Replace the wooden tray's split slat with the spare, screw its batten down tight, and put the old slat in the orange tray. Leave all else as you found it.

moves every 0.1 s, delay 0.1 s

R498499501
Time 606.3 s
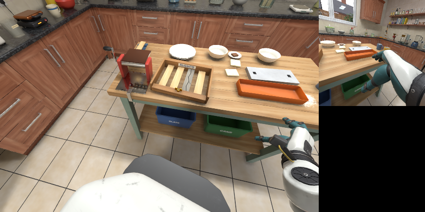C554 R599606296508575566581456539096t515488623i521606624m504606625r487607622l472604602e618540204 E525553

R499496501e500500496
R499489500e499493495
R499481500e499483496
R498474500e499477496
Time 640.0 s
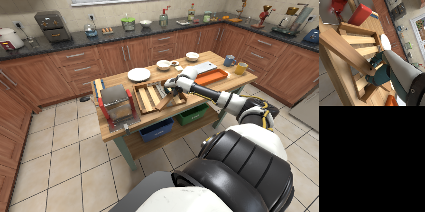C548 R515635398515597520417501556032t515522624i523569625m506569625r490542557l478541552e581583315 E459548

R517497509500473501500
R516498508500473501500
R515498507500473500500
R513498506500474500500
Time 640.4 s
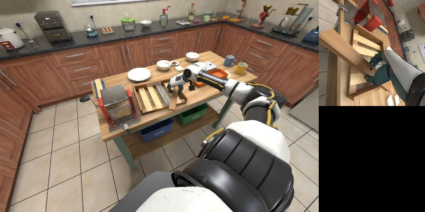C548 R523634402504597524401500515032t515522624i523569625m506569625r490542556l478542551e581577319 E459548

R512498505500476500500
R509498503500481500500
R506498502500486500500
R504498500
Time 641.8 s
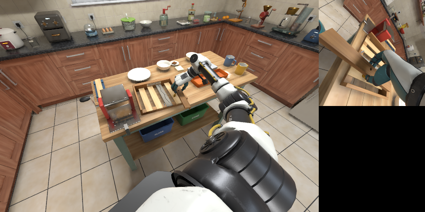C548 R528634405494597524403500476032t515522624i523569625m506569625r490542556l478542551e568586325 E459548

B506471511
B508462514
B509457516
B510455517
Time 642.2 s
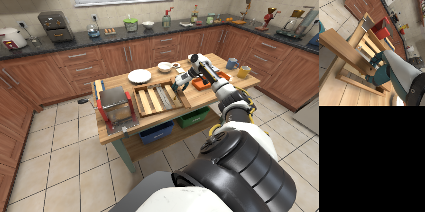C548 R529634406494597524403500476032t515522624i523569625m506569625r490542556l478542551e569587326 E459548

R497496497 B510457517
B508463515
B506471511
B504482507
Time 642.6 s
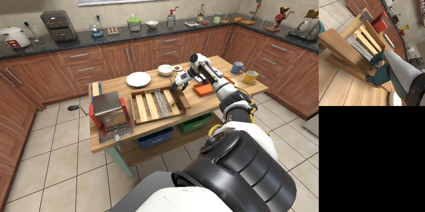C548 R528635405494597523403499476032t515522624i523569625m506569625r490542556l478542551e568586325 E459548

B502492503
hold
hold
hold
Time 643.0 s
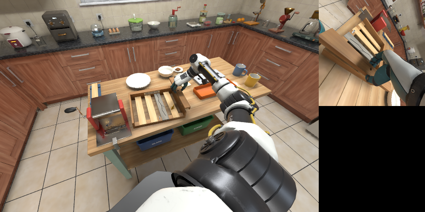C548 R527634404494597524403500476032t515522624i523569625m506569625r490542556l478542551e568586323 E459548

hold
hold
hold
hold
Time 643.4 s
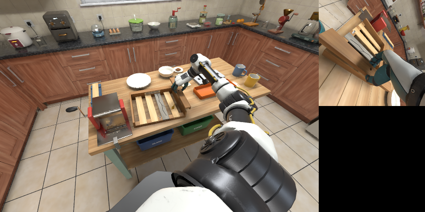C548 R529634405494597524403500476032t515522624i523569625m506569625r490542556l478542551e568586325 E459548

hold
hold
R500498498
R500503498
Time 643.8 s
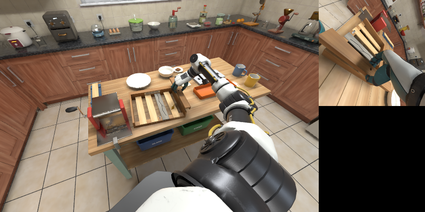C548 R528634405494597524403500476032t515522624i523569625m506569625r490542556l478542551e568586324 E459548

R500508498
R501512498
R501511498
R500506497
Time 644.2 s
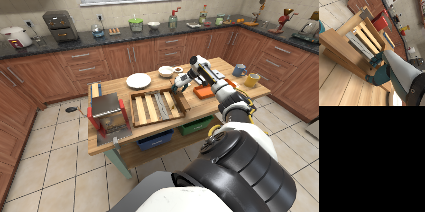C548 R529638405494597524403500476032t515522624i523569625m506569625r490542556l478542551e567588324 E459548

hold
hold
hold
hold
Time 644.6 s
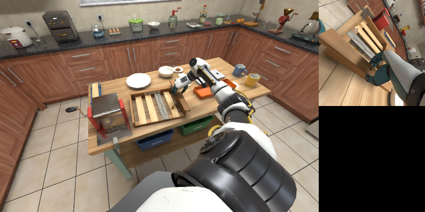C548 R529640405494597524403500476032t515522624i523569625m506569625r490542556l478542551e567588324 E459548

R499506499
R499514499501499499500
R498516498t500520495i499490498m500489496r500501500
R499511498
R499505498
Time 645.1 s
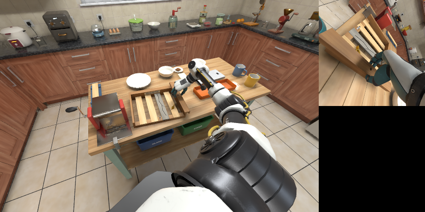C548 R529645405494597524403501475032t515522624i523569625m506569625r490542556l478542551e565591324 E459548

hold
hold
hold
hold
Rt500515497i500493499m500492497
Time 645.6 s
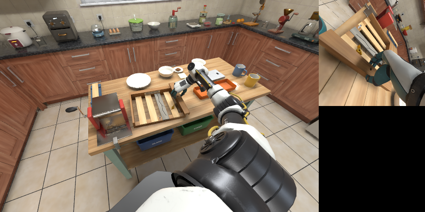C548 R528647405494597524403501475032t515522624i523569626m506569625r490543556l478542551e564592324 E459548

Rt500505499i500497499m500497499
R499496498t500499500i500501500m500501500
R499494498t500497500i499503500m500503500
R497484497t500496500i500505500m500505500
R492476496501500500500t500490500i500513500m500512500r500498503l501498502
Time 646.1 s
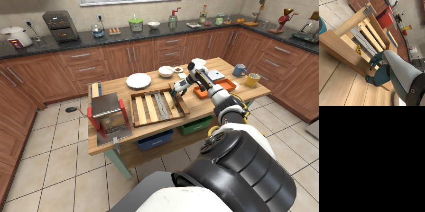C548 R528646405495597524403501475036t515520624i523570626m506571625r490543556l478542551e565592324 E459548

R474480490t500493500i500510500m500510500r500497504l500499502
R456492483502500501500t500496500m500506500r500499505l501498506
R445503479i500501500r500499503l500499504
R445508479502501501500
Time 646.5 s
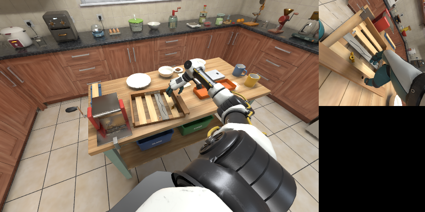C548 R518640402494596526403501475054t515512624i523581626m506581625r490541560l478540554e567591322 E459548

R454508484r500500502l500500502
R468505488501500501500r500500502
R483502493501500501500r500500502
Rr500500502l500500502
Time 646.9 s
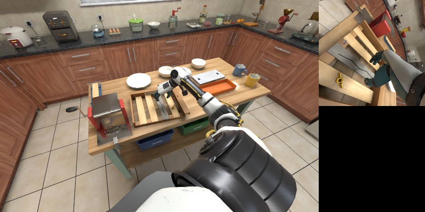C548 R500643395493596528403500476054t515512624i523581626m506581625r490541563l478539558e561602319 E459548

Rr500500502
R500498499r500500502l501500501
hold
R499503499
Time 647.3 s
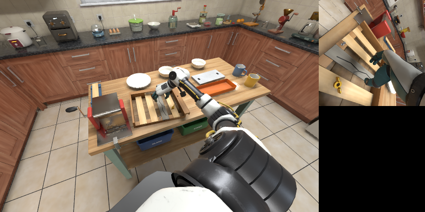C548 R499644395493596528403500476054t515512624i523581626m506581625r490540565l478539559e560602319 E459548

R499512499
R500522499
R501527499
R500527499
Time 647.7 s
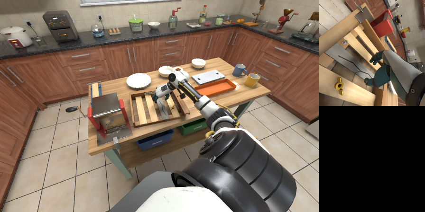C548 R498647395493596528403500476054t515512624i523581626m506581625r490540566l479540559e558605318 E459548

R500520499
R499512498t500505500i500495500m500495500
R500504498
R500501499t500505500i500495500m500495500
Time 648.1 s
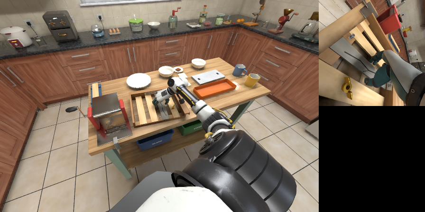C548 R499658395493596528403500476053t515513624i523580626m506580625r490540566l479540559e555608317 E459548

R500499499t500504500i500494500m500495500
Rt500504500i500494500m500495500
Rt501500500i500499500m500499500
Rt501508499i500497499m500497499r500500499
Rt501516497i500493498m500494498r500500497l500500497
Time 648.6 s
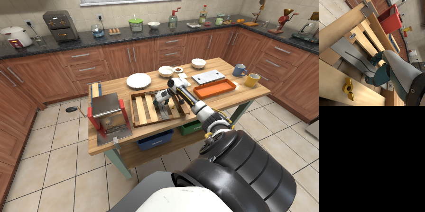C548 R499659395493596528403500476043t515517625i523574626m506575626r490540566l479540559e555608316 E459548

Rt501521496i499490498m500491497
Ri499490498r500500497
Rt501521496i499488498m499489497r500500497l501500498
Rl501501498
R501498494r500500497l501501498
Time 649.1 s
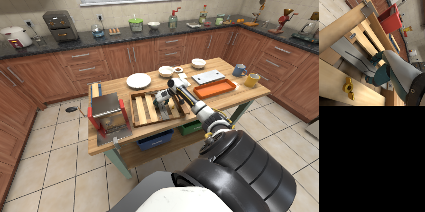C548 R499659395493596528403500476040t515519624i524574625m507574625r490540562l479540556e555608316 E459548

R503498488r500500497l500500498
R505498481
R505495478t502521495r500501498l500500498
R504483481
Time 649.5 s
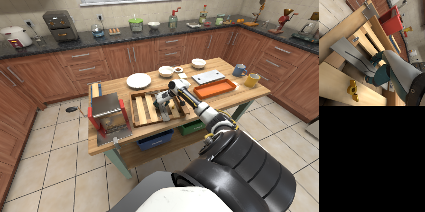C548 R500659391493596528403500476040t515519625i524573626m506574625r491540559l479540553e560608314 E459548

R501468490
R499456498500502500500r499501499l500501499
R496454504500506500500
R492464511500513500500
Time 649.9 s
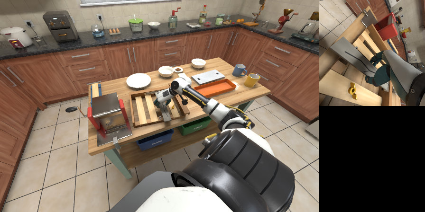C548 R501648387493596529403500477040t515519624i524573626m506574625r490541557l479541552e570600314 E459548

R488477517500520500500m500490497r500501499l500501499
R485489520500525500500
R485495521500525500500
R485498521500525500500
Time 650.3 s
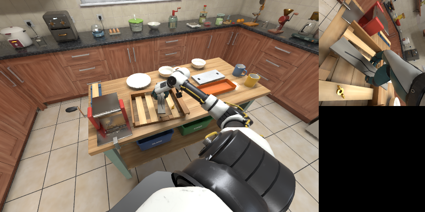C548 R497637393501596529400500503040t515519624i524573626m506574625r490542556l478542551e566601316 E459548

R486499521501525500500
R486499521501526500500
R487499521501526499500
R487499521500525499500
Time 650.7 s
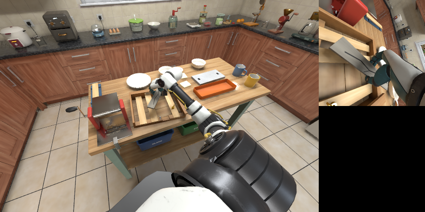C548 R492637402510596527407499538040t515519624i524573626m506574625r490542556l478542551e549612316 E459548

R486499521500525499500
R486499521501525499500
R486499520501525499500
R487499520501525499500
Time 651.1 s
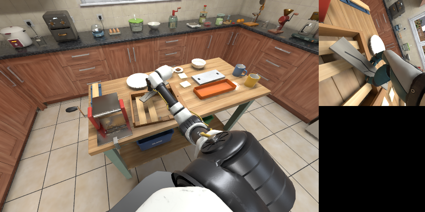C548 R488637411519596521427500568040t515519624i524573626m506574625r490542556l478542551e529615318 E459548

R488499519501523499500
R489499517501521499500
R490498515501519499500
R491498512501516499500
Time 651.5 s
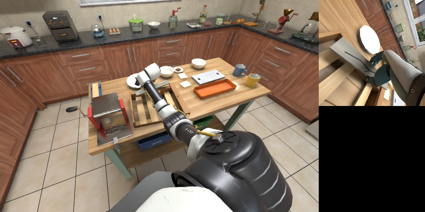C548 R484638419525596514450500587040t515519624i524573626m506574625r490542556l478542551e512610321 E459548

R493499510500513500500
R494499508500511500500
R497498506501508499500
R498498502501504499500
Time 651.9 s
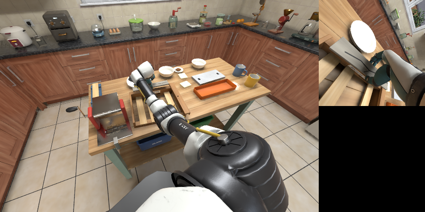C548 R480638424527596508470500595040t515519624i524573626m506574625r490542556l478542551e503603324 E459548

hold
hold
R500497498
hold
hold
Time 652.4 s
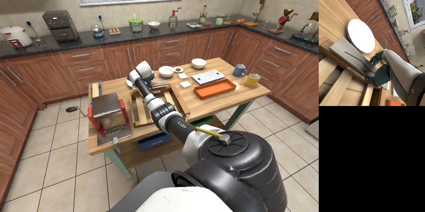C548 R480638425529596507476500597040t515519624i524573626m506574625r490542556l478542551e501601325 E459548

R500497498
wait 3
R500505498500501501500
R500512499
R500517498
R500516499
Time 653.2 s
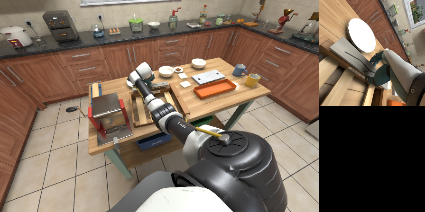C548 R480641425528596507476500597040t515519624i524573626m506574625r490542556l478542551e501602324 E459548

R500514498500500501500
R500509498
R500504498
hold
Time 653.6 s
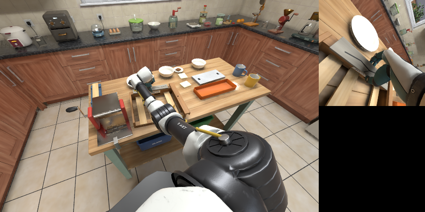C548 R480647425527596506476500597040t515519624i524573626m506574625r490542556l478542551e501602324 E459548

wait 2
Rt501511498i499494499m500495499
R500497498t499500500i500499500m500499500
R500496498t500498500i500502500m500502500
R500494498t500496500i500505500m500504500
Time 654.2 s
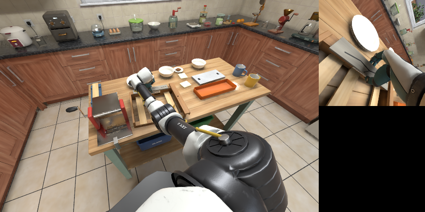C548 R480647425527596507476500597041t515518624i524574626m507574625r490542556l478542551e501602324 E459548

R501486498500497500500t500493500i500509500m500509500r500499502l500499501
R503478498500493500500m500507500r500497503l501497503
R507477498500486500500t500497500i500504500r500498506l500499504
R509481497500478500500l500499503
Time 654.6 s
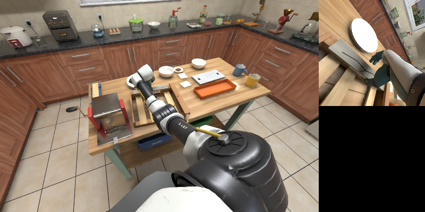C548 R480643425527596508472500596055t515511625i524582626m507582625r490541558l478541552e502603324 E459548

R511487496500473499500r500500503l500501504
R511490496500471500500t500501500r500500502l501499504
R511493496500470500500r500500502l501499504
R512494497500470500500r500500502
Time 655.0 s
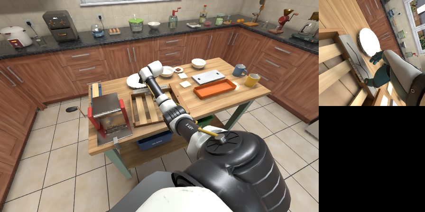C548 R484637425523596517440500580057t515511625i524582626m507583625r490540562l478540557e513606325 E459548

R512495497500471500500r500500502
R512496497500471501500r500500502
R511496497500472501500
R511496497500474501500
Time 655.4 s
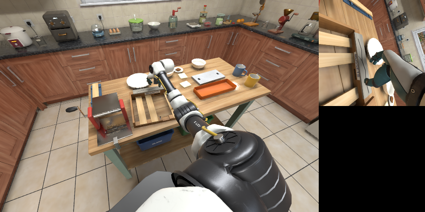C548 R489636425513596526410500544056t515511625i524582626m507583625r490540565l479539559e525604327 E459548

R509496497500479501500
R507498497500485500500
R503497498500492500500
hold
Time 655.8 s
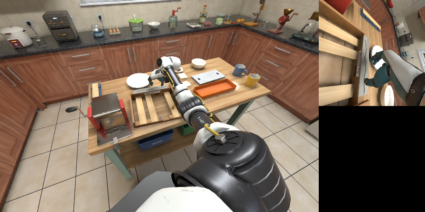C548 R492636424505596529402500518056t515511625i524582626m507583625r490540566l479539560e530599331 E459548

R500498498
R500498498500500500500
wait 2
B502499503
B507497514
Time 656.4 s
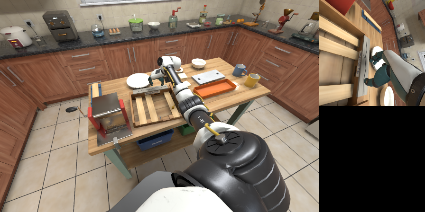C548 R492636424505596529401500517056t515511625i524582626m507583625r490540566l479539560e530598331 E459548

B514495528
B522493542
B529492554
B533490563
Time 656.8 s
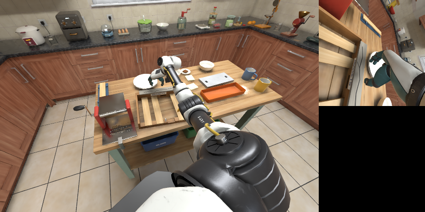C548 R491635425504596529402499517056t515511625i524582626m507583625r490540566l479539560e526598336 E459548

B537489570
B539489574
B538489573
B535490569
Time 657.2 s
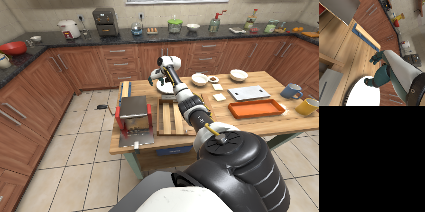C548 R491636424504596529402499517056t515511625i524582626m507583625r490540566l479539560e529598331 E459548

B532491562
B528492552
B522493541
B514496527
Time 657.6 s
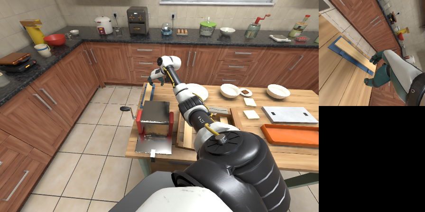C548 R492636423505596529402500517056t515511625i524582626m507583625r490540566l479539560e528598332 E459548

B506498512
hold
hold
hold
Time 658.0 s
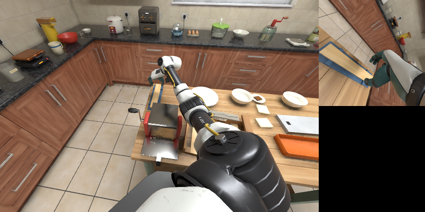C548 R492636423505596529402500517056t515511625i524582626m507583625r490540566l479539560e531599330 E459548

hold
hold
hold
hold
